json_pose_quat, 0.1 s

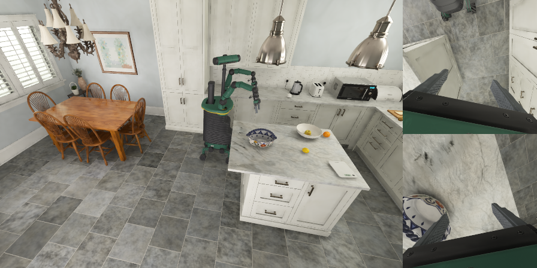R 522 -463 289, 27 -9 -96, 28 96 -1, 102. L 505 169 293, 25 -12 -96, 43 90 0, 102. Base. Camera 255 -2610 1355, -17 80 -57, 98 20 -1
{"right": {"position": [0.522, -0.463, 0.289], "rotation": [0.142, 0.138, 0.980, -0.026], "gripper": 0.102}, "left": {"position": [0.505, 0.169, 0.293], "rotation": [0.135, 0.217, 0.966, -0.032], "gripper": 0.102}, "base": [0.000, 0.000, 0.000]}

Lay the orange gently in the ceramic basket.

{"right": {"position": [0.522, -0.464, 0.289], "rotation": [0.141, 0.138, 0.980, -0.026]}, "left": {"position": [0.505, 0.168, 0.293], "rotation": [0.135, 0.217, 0.966, -0.031]}, "base": [0.003, 0.011, -0.002]}
